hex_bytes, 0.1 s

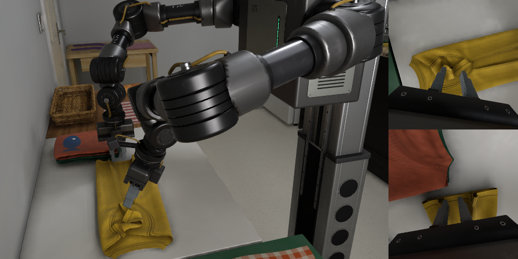R -254 547 1045, 0 100 0, 96 0 27, 23. L -161 501 747, -39 92 8, 20 0 98, 34. Base. Camera 574, -1 40 92, 100 2 0

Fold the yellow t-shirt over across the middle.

80B8397CC800800800CA984D7E37F17DD76C841B0F800800800
